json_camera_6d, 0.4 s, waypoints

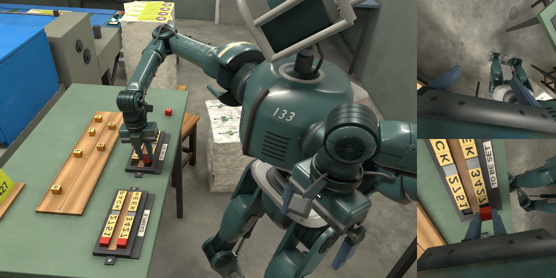R -206 55 1047, 10 78 61, 99 -3 -11, 23. L 173 156 535, -4 79 62, -50 -55 67, 110. Base. Camera 1639, 4 -79 -62
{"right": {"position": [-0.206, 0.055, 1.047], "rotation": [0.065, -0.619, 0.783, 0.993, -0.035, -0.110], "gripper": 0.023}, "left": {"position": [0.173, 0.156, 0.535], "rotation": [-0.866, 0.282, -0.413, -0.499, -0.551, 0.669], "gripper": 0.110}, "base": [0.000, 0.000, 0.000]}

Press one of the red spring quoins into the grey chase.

{"right": {"position": [-0.206, 0.061, 1.053], "rotation": [0.064, -0.619, 0.783, 0.993, -0.034, -0.109], "gripper": 0.014}, "left": {"position": [0.173, 0.156, 0.535], "rotation": [-0.866, 0.282, -0.413, -0.498, -0.551, 0.669], "gripper": 0.110}, "base": [-0.001, 0.000, -0.001]}
